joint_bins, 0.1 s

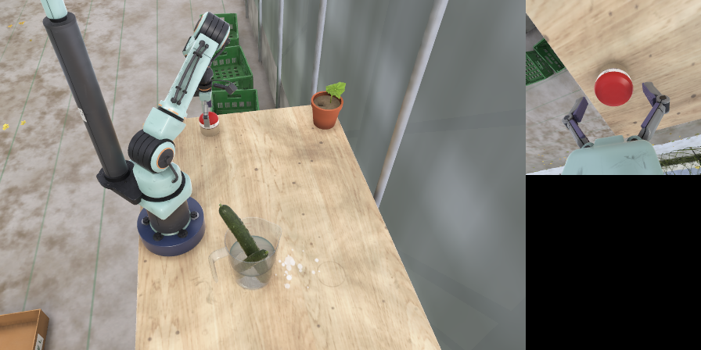R joints 0 53 43 102 38 29 -117, 354 172 63, 0 0 -100, -81 -59 0, 86. Camera -386 -562 920, 55 39 -74, 58 -82 0

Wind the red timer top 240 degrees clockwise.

128 129 128 128 128 127 128 237
